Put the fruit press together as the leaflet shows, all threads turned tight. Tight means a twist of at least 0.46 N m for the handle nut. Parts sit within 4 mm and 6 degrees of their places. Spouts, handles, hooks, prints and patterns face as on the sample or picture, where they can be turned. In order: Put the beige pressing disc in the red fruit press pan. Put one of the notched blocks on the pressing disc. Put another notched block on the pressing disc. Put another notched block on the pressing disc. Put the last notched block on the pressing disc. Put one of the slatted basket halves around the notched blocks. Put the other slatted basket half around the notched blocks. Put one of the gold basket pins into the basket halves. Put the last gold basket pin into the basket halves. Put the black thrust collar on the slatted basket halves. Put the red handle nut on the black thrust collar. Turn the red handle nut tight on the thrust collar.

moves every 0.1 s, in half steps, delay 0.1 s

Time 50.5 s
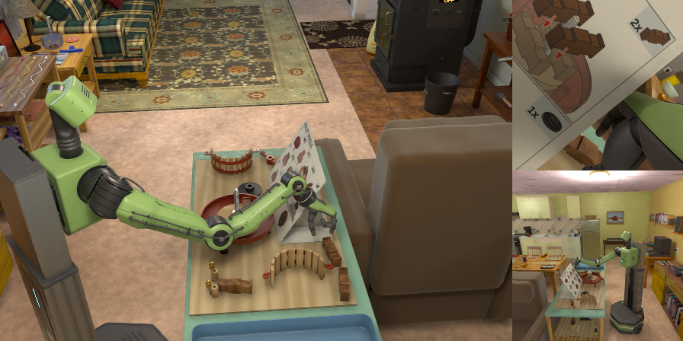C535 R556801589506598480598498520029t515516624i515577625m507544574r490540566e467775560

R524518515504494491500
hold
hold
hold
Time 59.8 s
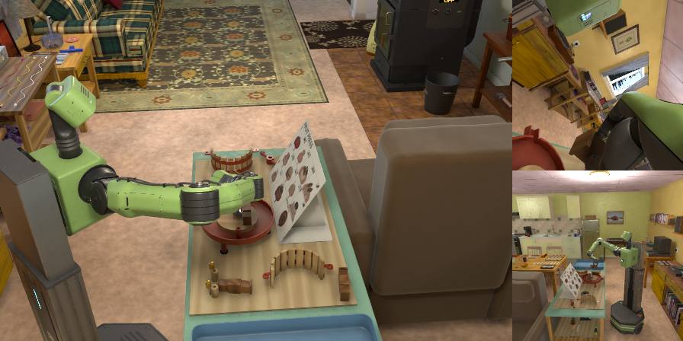C535 R468765605494579561415464538010t515529623i515565625m507544563r490543556e467705513

B500500537
Rt505540480i509457475m500501500r500501500 B500500517
R501498498
hold
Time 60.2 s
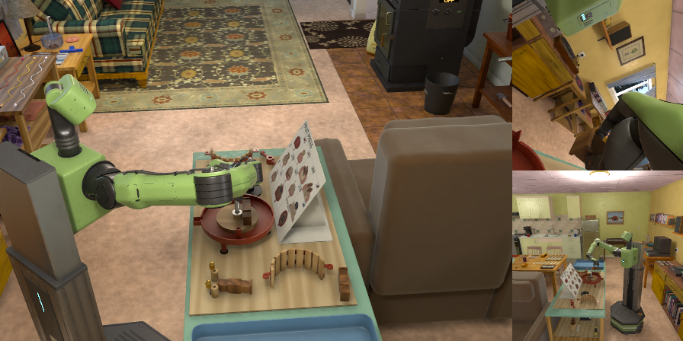C535 R464766616488579560411464530010t515529624i515565625m507544563r490543556e470705521

hold
hold
hold
hold
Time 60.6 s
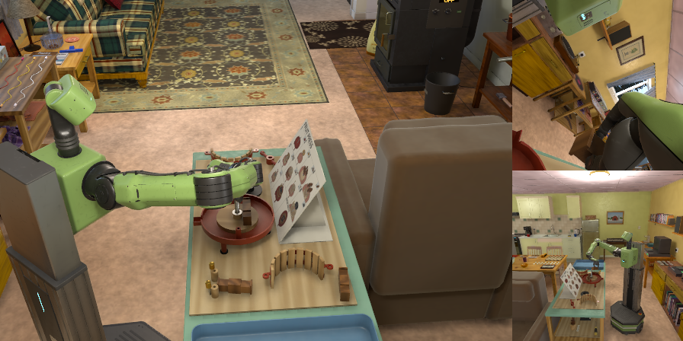C535 R464766615489579560412464530010t515529624i515565625m507545563r490543556e470705521

R507504492493496497500
R514512486486490492500
R520526482479482487500
R521538480475478486500
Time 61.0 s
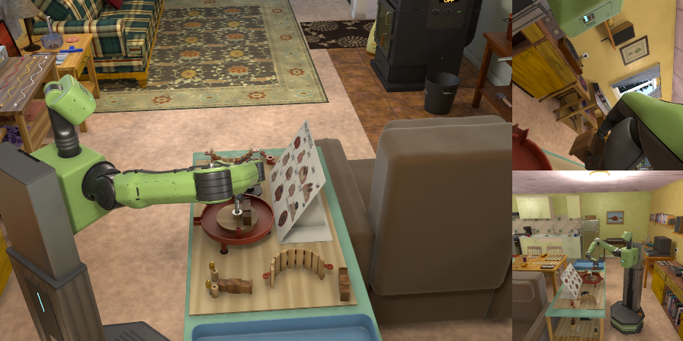C535 R466767613489582556410468529010t515529624i515565625m507545563r490543556e470701524

R519542480475474486500
R516544482477474489500
R515542484476472490500
R515540489476472490500
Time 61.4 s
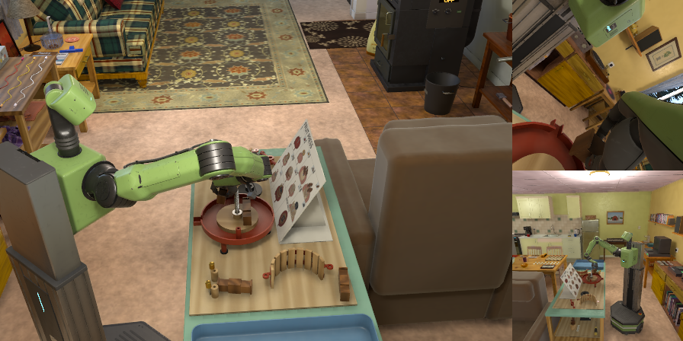C535 R469776609488591540403480517010t515529624i515565625m507545563r490543556e472693539

R513542494476472490500
R509546499480474492500
R502548501488484493500
R500546500497494492500
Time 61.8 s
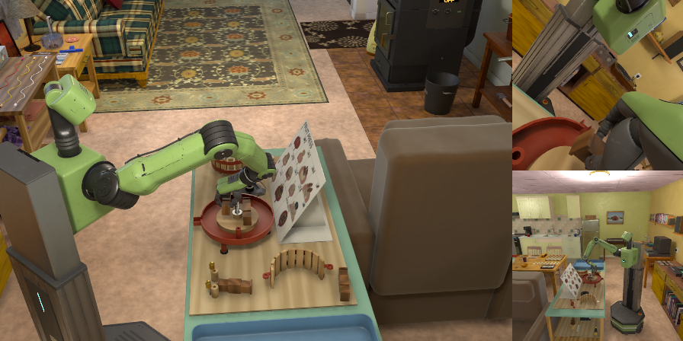C535 R472785606488597521401488499010t515529624i515565625m507545563r490543556e473690559

R499530497
hold
hold
hold
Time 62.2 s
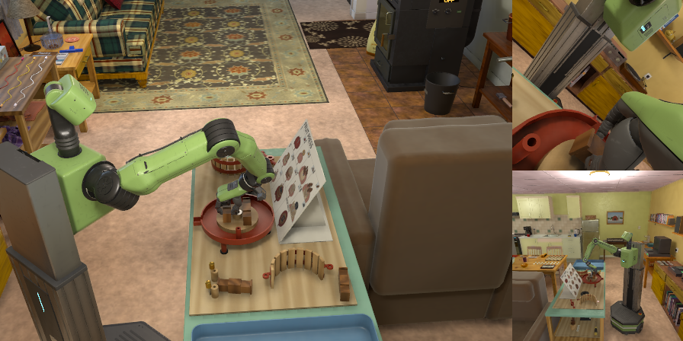C535 R472792606490598520400491497010t515529624i515565625m507545563r490543556e474693564

R499506502501500498500
R499512502501502496500
R497516501501502496500
R498514499503502497500
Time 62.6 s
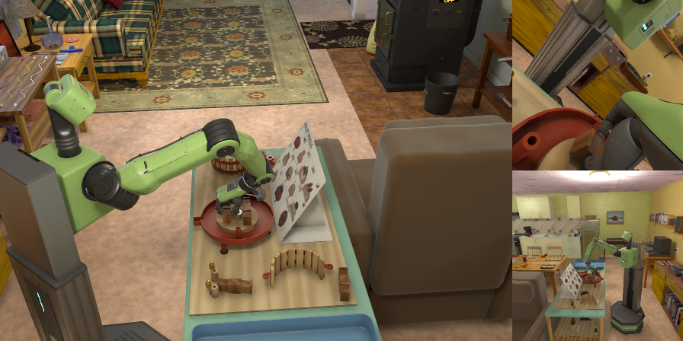C535 R472793606492598520400492497010t515529624i515565625m507545563r490543556e474693564

R498510499
hold
hold
hold
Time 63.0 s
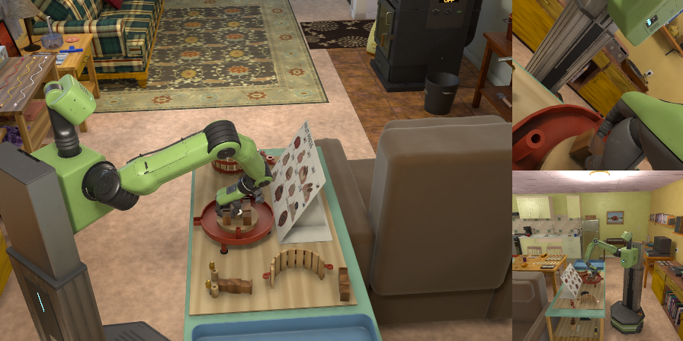C535 R472795606493597522400493498010t515529624i515565625m507545563r490543556e474694563

R500502500498500499500
R500504500
hold
R500500500500498500500
hold
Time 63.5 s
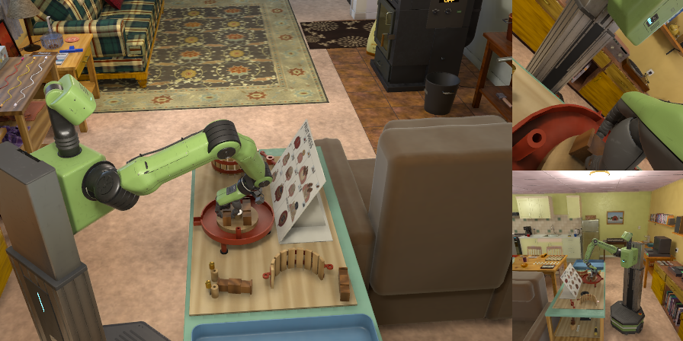C535 R472796606493598521400494498010t515529624i515565625m507545563r490543556e474694564

hold
Rt504531488i506466484
Rt501511497i502487496
Rt500499500i500501500
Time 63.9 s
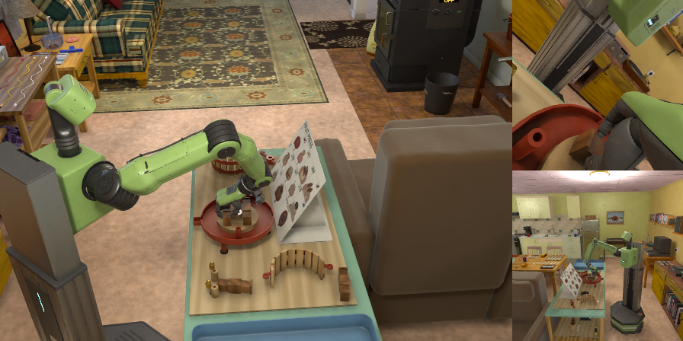C535 R472796606493598521400493497011t515528624i516564625m507545563r490543556e474694564

Rt500499499i500503500
Rt500498499i500503500
Rt500497500i500504500
Rt500493501i500507500m500499505r500498504
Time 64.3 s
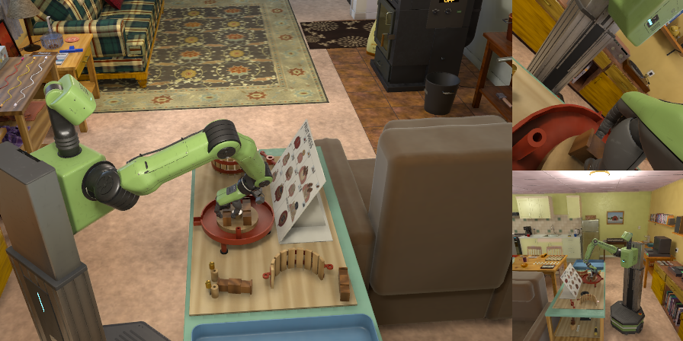C535 R472796606493598521400493497016t515525623i515569625m507545563r490543556e474694564

Rt500495501i499505500m500498507r500497506
Rm499498507r500497507
Rm499500506r500499505
Ri500499500r500500504
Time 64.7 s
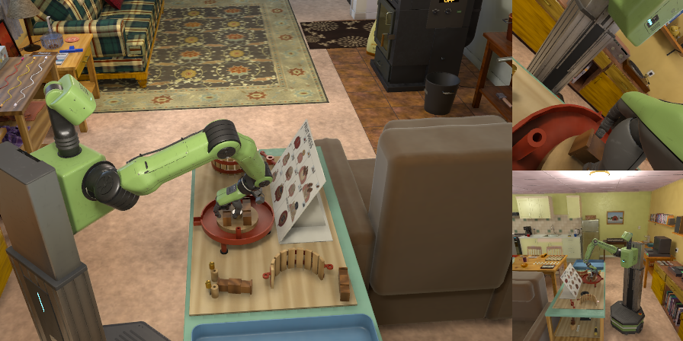C535 R472796606493598521400493497023t515520624i515574625m506543570r490540563e474694564

Rm500500502
Rm500500502
hold
Rm500501501
R499496502
R500480500499500504500
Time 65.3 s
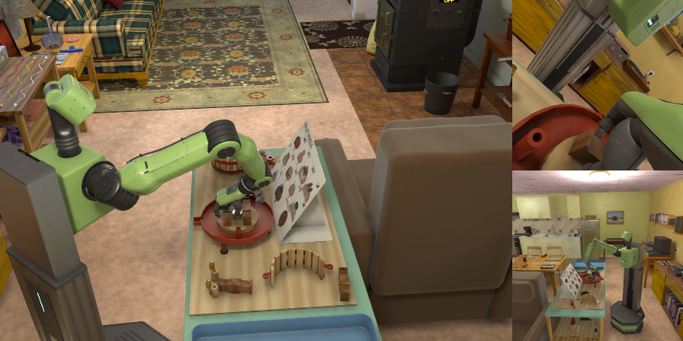C535 R472796606493598521400493497023t515520624i515573625m506543574r490540566e474694564

R500458500499502508500t500496500i500504500
R490440498498508510500
R475432497497514514500
R464440494497516514500
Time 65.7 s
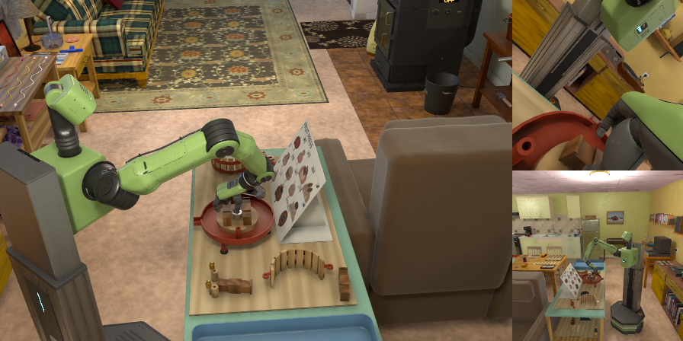C535 R471788606489597520401489500027t514517624i515576625m506544574r490540566e473691561

R462454493495516513500
R475476497
R492492499499504504500
hold
